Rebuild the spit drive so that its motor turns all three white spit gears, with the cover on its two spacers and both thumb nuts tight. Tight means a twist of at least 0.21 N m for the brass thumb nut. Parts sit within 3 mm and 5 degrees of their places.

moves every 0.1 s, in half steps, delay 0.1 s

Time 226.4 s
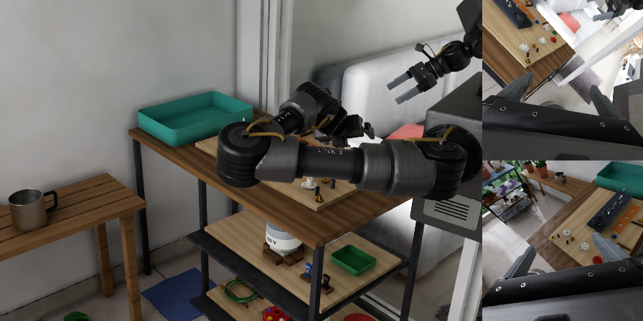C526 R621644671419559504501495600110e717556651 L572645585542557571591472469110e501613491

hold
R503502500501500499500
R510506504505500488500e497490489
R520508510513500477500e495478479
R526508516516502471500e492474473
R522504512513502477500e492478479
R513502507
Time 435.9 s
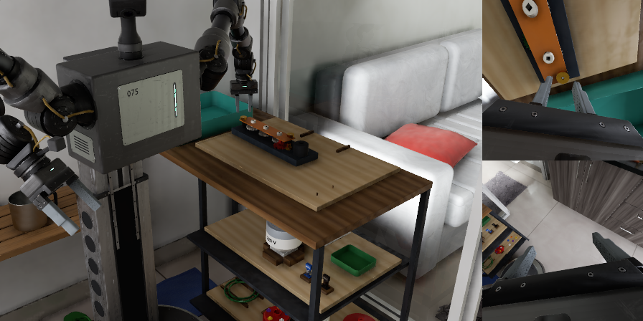C526 R424645484568571482489485402110e347546522 L503703793500600500401500483047e489587749

L500426500500468500506
L501444501500474500500
L501466501500484500500
L500484500
hold
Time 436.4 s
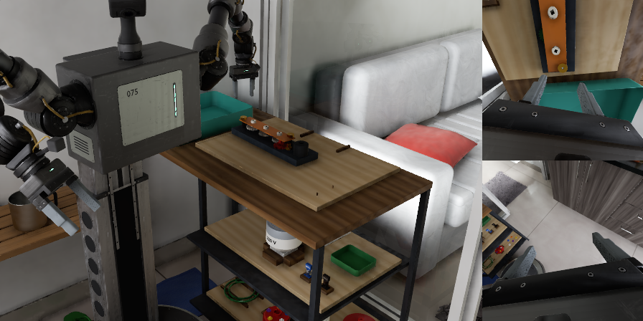C526 R424645484568571482489485402110e347546522 L503688793500600501407500463060e486576744

hold
hold
hold
hold
hold
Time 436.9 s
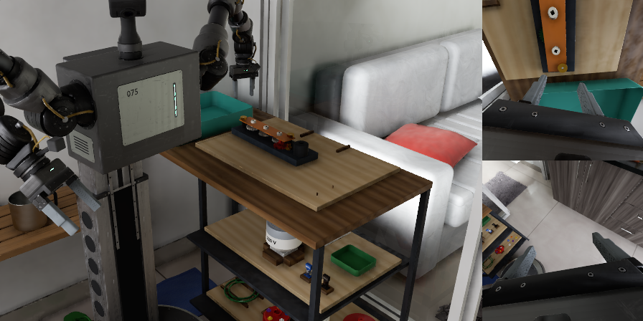C526 R424645484568571482489485402110e347546522 L503688793500600501407500463060e486575744

hold
hold
hold
hold
hold
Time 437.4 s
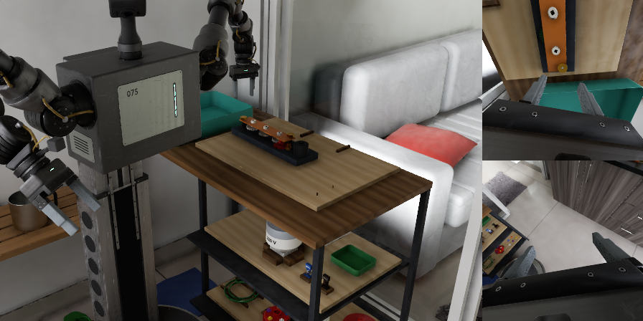C526 R424645484568571482489485402110e347546522 L503688793500600501407500463060e486575744

done
